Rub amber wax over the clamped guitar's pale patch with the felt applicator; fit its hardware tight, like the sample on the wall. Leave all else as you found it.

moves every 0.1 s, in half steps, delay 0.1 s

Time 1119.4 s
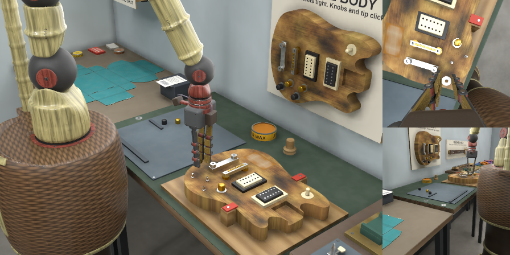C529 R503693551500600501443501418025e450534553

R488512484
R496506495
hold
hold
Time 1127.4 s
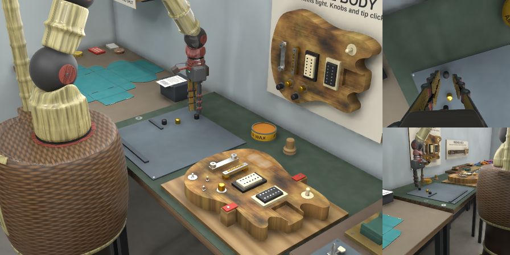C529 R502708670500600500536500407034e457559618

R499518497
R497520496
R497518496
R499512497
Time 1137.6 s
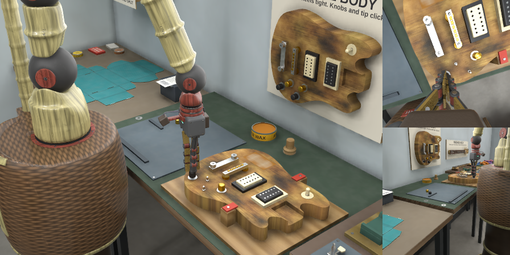C529 R498697548500600500531500405000e450534552

R496514500
R496518500
hold
hold
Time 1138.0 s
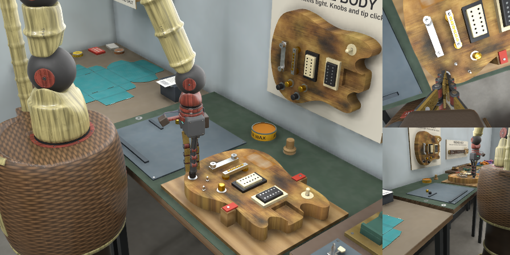C529 R498697548500600500531500405000e451535552

hold
R496510500
R496502500
R496488500
R496470500
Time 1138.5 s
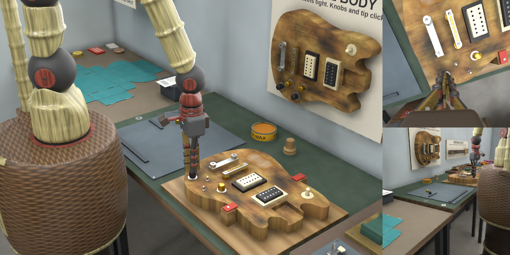C529 R498697548500600500531500405000e451535552

R496458500
R496458500
R498468499
R500480500
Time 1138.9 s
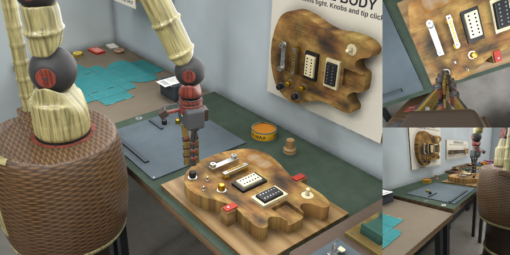C529 R498690548500600500531500405000e445531552

R500490500
hold
hold
B497499500
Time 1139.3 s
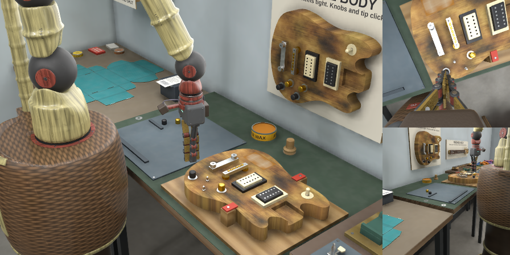C529 R498688548500600500531500405000e443530553

B488498500
B475496500
B462494500
B451492500
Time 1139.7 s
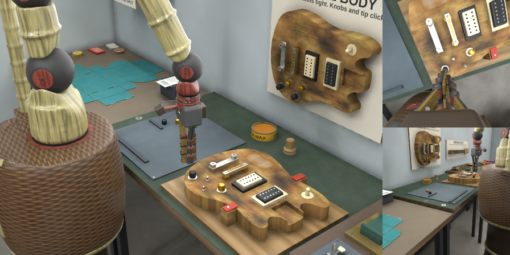C529 R494688546500600500531500405000e438529549

B444491500
B440490500
B439490500
B441490501
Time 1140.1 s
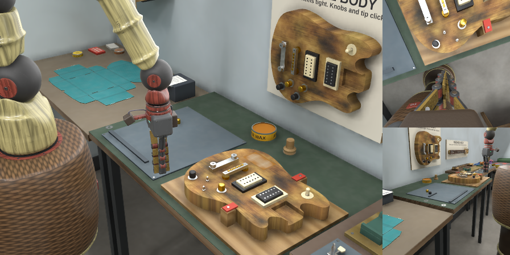C529 R474687531500600500531500405000e419529536

B446491501
B455492500
B466494500
B479497500
